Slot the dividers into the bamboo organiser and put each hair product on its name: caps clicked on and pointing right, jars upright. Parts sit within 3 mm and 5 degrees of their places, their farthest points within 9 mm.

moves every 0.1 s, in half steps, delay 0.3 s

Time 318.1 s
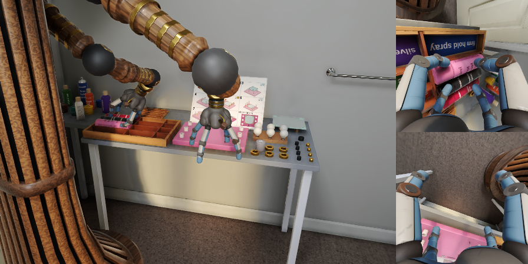C524 R519637528500600500416500554196t500390679i609500679m500609679r391500679e510537429 L402639618437577514432455443085t500552679i553500679m500448679r448500679e414548517

hold
hold
hold
L514496498
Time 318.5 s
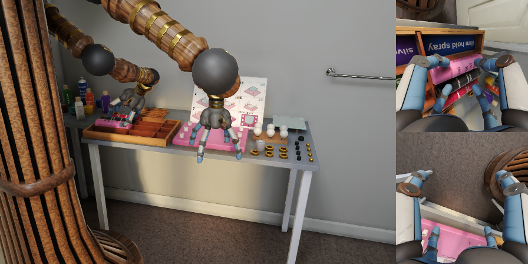C524 R519637528500600500416500554196t500390679i609500679m500609679r391500679e510537429 L401639619437577514432455443085t500552679i553500679m500448679r448500679e414548516

L529494493
L543494489
L544496485
L527504478e504490497
L506514471
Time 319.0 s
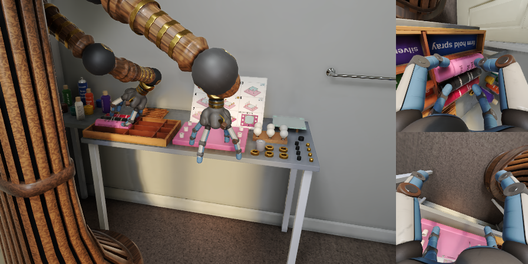C524 R519637528500600500416500554196t500390679i609500679m500609679r391500679e510537429 L405638618437577514432455443085t500552679i553500679m500448679r448500679e415547517

L493518471
L488516478
L486508490
L488502498
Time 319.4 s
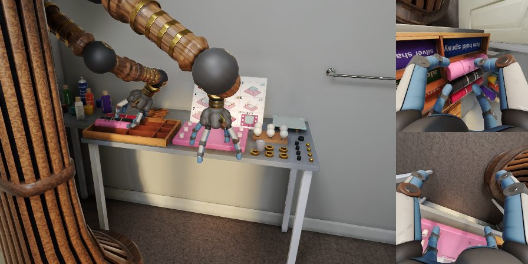C524 R519637528500600500416500554196t500390679i609500679m500609679r391500679e510537429 L411639613437577514432454443085t500552679i553500679m500448679r448500679e415546516

L490502502
L492502501
hold
hold
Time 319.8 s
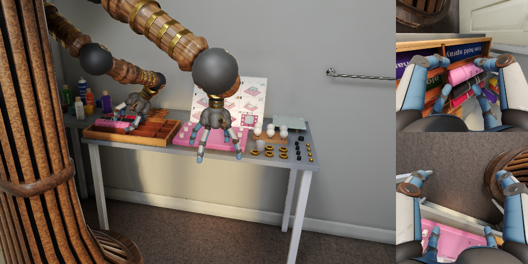C524 R519637528500600500416500555196t500390679i609500679m500609679r391500679e510537429 L410642610438577514431455443086t500552679i553500679m500447679r448500679e413547513

Lm499502500
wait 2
L502480500m499503500
L504464501500500498500t500498500i498500500m499501500r502500500
L486458525499500492500t500492500i492500500m500499500r508500500
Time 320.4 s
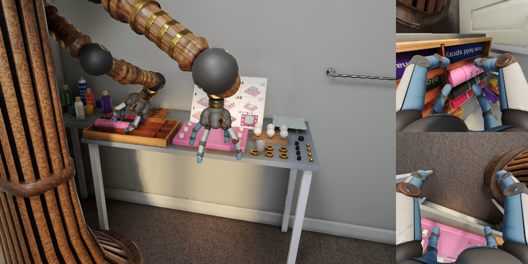C524 R519637528500600500416500554196t500390679i609500679m500609679r391500679e510537429 L410642610438577514431455443086t500552679i553500679m501446679r448500679e413547513

L461460551498500488500t500488500i489500500m500498500r512500500e523478517
L444466570496498485500t500488500i489500500r512500500
L435472577496500485500t500488500i489500500r512500500
L432476580498500484500t500495500i488500500r511500500
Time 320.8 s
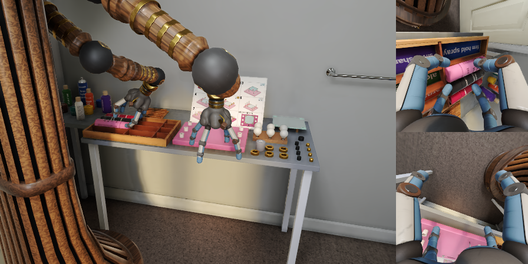C524 R519637528500600500416500554196t500390679i609500679m500609679r391500679e510537429 L409636613440579514430457443082t500549679i550500679m500448679r450500679e414545512

L431478578498500486500t500495500i495500500r505500500
L431478576498500486500t500497500i495500500r504500500e523498567
L431478578498500484500t500497499i497500498m500505499r504500498e522496575
L433480577498500484500t500492497i487500495m500515497r513500495e517498584
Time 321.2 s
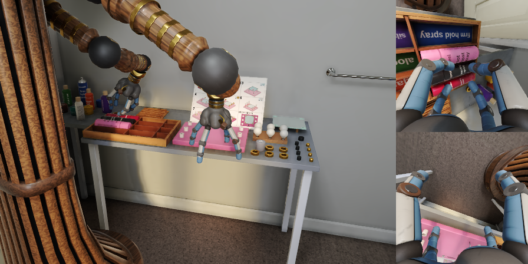C524 R519637528500600500416500554196t500390679i609500679m500609679r391500679e510537429 L396630629450586511426463444069t500535679i537500679m500446679r465500679e420542522

L431480578498500486500t500499500i499500500m500504500r501500500e512500591
L431480578498500486500m500505501r497500502e509500596
L431480578499500484500m500507502e504500603
L431480578499500484500m500510501e499498608
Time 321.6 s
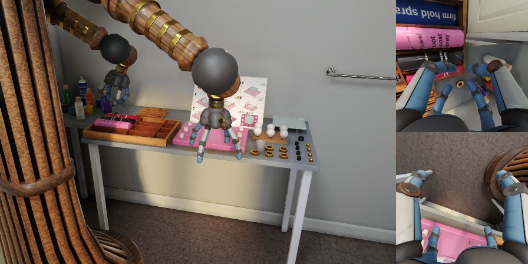C524 R519637528500600500416500555196t500390679i609500679m500609679r391500679e510537429 L382626646460591508422471445059t500530678i529500677m500451678r472500677e424542539

L431478576498500486500m500512500e491494613
L431478576498500486500t500495498i493500497m500506497r507500497e486492616
L431480578498500484500t500489495i484500493m500512493r516500492e478490619
L431480578498500484500t500502501i501500501m500503501r498500501e470486620
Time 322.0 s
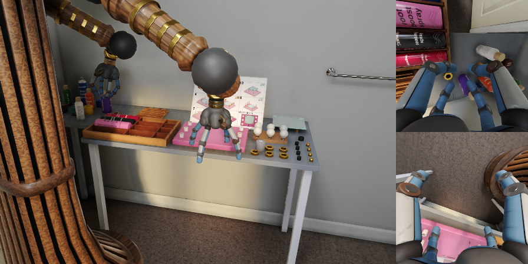C524 R519637528500600500416500554196t500390679i609500679m500609679r391500679e510537429 L368621664471595506419479445051t500531678i531500678m500460679r469500679e425541563

L431480578499500484500m500500503r493500503e462482617
L431482578500500486500e453482615
L431482576498500486500e447478614
L435488573498500484500e440478609
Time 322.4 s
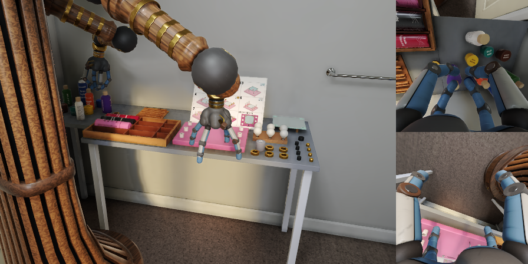C524 R519637528500600500416500554196t500390679i609500679m500609679r391500679e510537428 L354617681481598503417486446033t500524676i522500675m500471675r478500675e420539591

L440494568499500484500e436482597
L457508547500500488500e450490567
L475516524501500492500
L489512508501500496500
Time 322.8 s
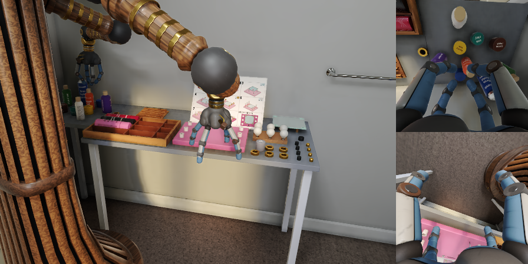C524 R519637528500600500416500555196t500390679i609500679m500609679r391500679e509537428 L340614698493600501416494446043t500531679i530500679m500468679r469500679e408534616

hold
L500500498
hold
hold
